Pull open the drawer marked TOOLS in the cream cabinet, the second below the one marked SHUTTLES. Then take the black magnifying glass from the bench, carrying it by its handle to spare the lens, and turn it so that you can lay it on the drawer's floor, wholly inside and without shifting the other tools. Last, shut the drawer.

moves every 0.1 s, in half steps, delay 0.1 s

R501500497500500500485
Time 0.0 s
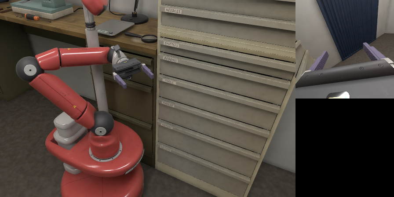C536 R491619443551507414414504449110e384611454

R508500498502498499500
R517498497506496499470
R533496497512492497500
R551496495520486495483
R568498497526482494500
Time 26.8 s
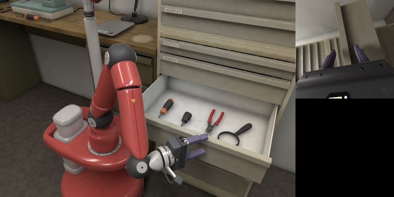C536 R548645389593500537500600500059e476586428

R506498515
hold
hold
R497498499500500500460
R497498499500500500460
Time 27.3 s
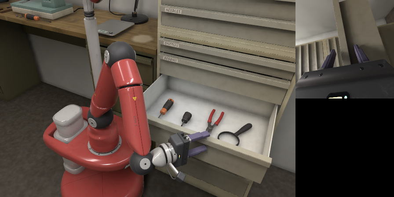C536 R549645390593500537500600500059e476586430

R498498501500500500460
R498498501500500500460
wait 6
R497500499
hold
hold
R501500506
R508500516e504498511
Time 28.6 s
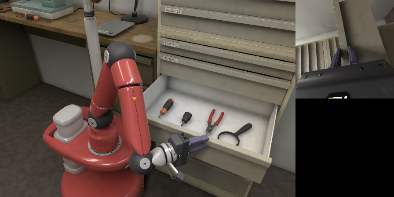C536 R549645390593500537500600500023e476586430

R519500535
R528500555
R540500574
R548500588
R554500598
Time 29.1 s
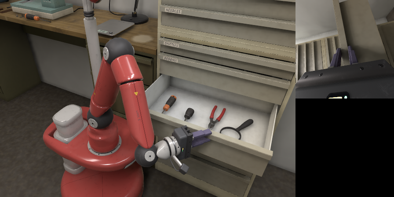C536 R555645402593500536500600500023e473583437

R556500602
R555500604
R554500603
R554500603
R553500601
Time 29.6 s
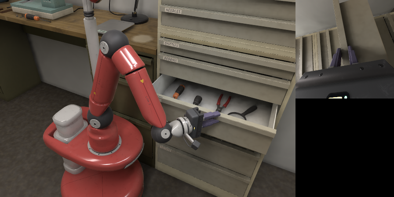C536 R569645427594500535500600500023e470581445

R549500594
R543500584
R537500569
R528500555
R521500543
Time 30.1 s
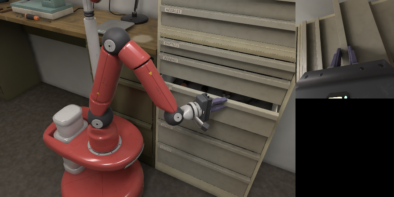C536 R580645447593500536500600500023e472581450

R516500535
R512500528
R508500521
R505500516
R501500509
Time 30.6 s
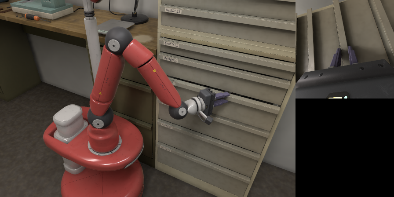C536 R584645455593500536500600500023e473581452

hold
R499500503
hold
hold
R498500501500498500540
R497500499500498500540
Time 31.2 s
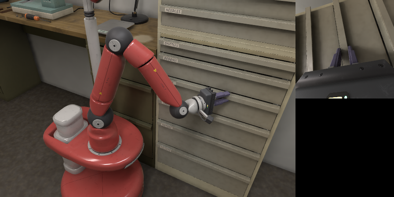C536 R585645455593500536500600500023e473581452

R496498498500498500540
R494496494500500500540
R491496489500500500540
R488498479500500500539
R478496464
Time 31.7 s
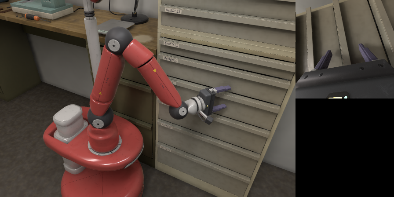C536 R583646453593500537500600500100e473581451

R469494448
R462488432
R458484425
R459482431
R467482445
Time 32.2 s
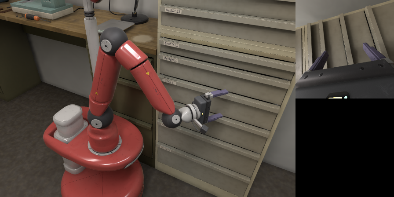C536 R575643437593500537500600500110e469580448

R477484462
R486488476
hold
hold
hold
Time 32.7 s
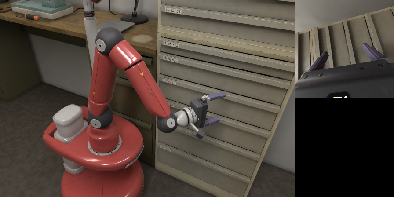C536 R571641430593500537500600500110e466580446

R497498499
hold
hold
hold
hold
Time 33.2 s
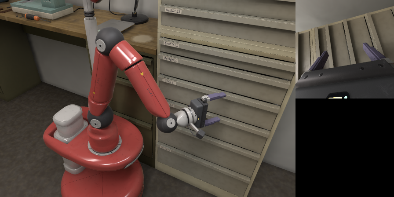C536 R570641430593500537500600500110e466580446

hold
hold
hold
hold
hold
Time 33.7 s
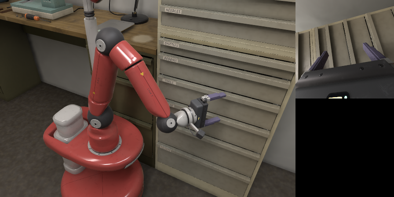C536 R570641430593500537500600500110e466580446

done
